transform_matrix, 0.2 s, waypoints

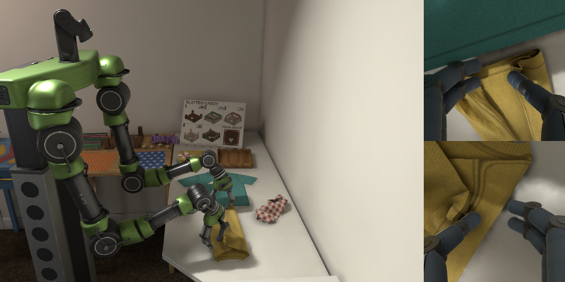R 503 1 34, -1 -1 -100, -70 -71 2, 31, tips 0 -25 146, 12 23 146, -12 23 147. L 517 265 26, -4 2 -100, 96 -26 -5, 31, tips 0 24 145, 12 -23 146, -12 -23 146. Base. Camera 594 -1108 914, -8 92 -38, 100 9 0
right matrix: 0.711 -0.704 -0.011 0.503 -0.704 -0.710 -0.013 0.001 0.002 0.017 -1.000 0.034; gripper: 0.031; thumb: 0.000 -0.025 0.146; index: 0.012 0.023 0.146; middle: -0.012 0.023 0.147
left matrix: 0.264 0.963 -0.043 0.517 0.964 -0.264 0.019 0.265 0.006 -0.047 -0.999 0.026; gripper: 0.031; thumb: 0.000 0.024 0.145; index: 0.012 -0.023 0.146; middle: -0.012 -0.023 0.146
base: 0.000 0.000 0.000

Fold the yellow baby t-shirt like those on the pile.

right matrix: 0.735 -0.676 -0.057 0.490 -0.678 -0.732 -0.065 -0.003 0.002 0.086 -0.996 0.035; gripper: 0.033; index: 0.012 0.025 0.146; middle: -0.012 0.025 0.147
left matrix: 0.315 0.944 -0.103 0.509 0.949 -0.313 0.034 0.265 0.000 -0.109 -0.994 0.028; gripper: 0.033; thumb: 0.000 0.026 0.145; index: 0.012 -0.024 0.146; middle: -0.012 -0.025 0.146
